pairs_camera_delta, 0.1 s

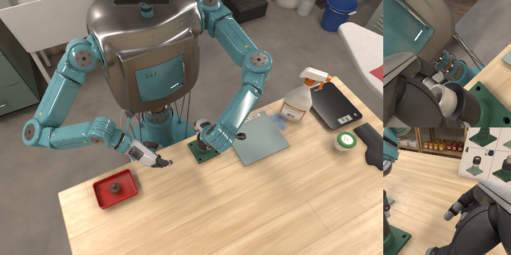R -90 91 913, 54 8 84, 56 70 -43, 32, tips 15 14 124, 15 79 126, 7 44 74. L 48 42 1007, -2 52 85, 39 79 -47, 51, tips 16 -12 124, 21 -78 125, 4 -77 125. Base. Camera 963, 1 -52 -85

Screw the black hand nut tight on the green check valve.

R: position x=+0 y=+0 z=+0 rotation rx=+0.0 ry=+0.1 rz=+0.0 grip=-1 thumb thumb_x=+0 thumb_y=+0 thumb_z=+0 index index_x=+0 index_y=+0 index_z=+0 middle middle_x=+0 middle_y=+0 middle_z=+0 | L: position x=+1 y=+0 z=+1 rotation rx=-0.5 ry=+15.5 rz=+23.4 grip=-15 thumb thumb_x=+2 thumb_y=-34 thumb_z=-8 index index_x=-1 index_y=+22 index_z=-5 middle middle_x=+0 middle_y=+11 middle_z=-3 | base forward=+0 left=+0 turn_left=+0.0
